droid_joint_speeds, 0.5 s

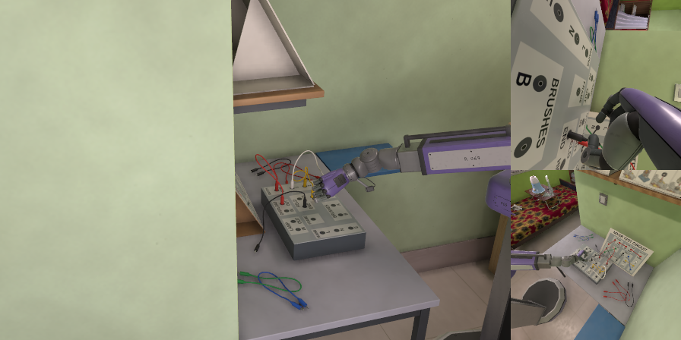R joints 63 73 50 64 -35 -143, 433 -556 922, 26 -74 -61, 94 33 0, 5, tips 17 29 105, 18 66 106, 7 34 78, -8 29 70, -17 31 61. Torso joints 714. Base. Camera 1617 687 1928, -53 -71 -47, -80 60 0

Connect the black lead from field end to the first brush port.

[-0.17, 0.44, 0.018, -0.97, -0.46, 1.59, 0.91, -0.001, 0.002, -0.001, 0.000, 0.000, 0.000, -0.002, 0.004, 0.009, 0.000, 0.001, 0.006, 0.001, 0.002, 0.007, 0.000, 0.000, 0.000, 0.000]
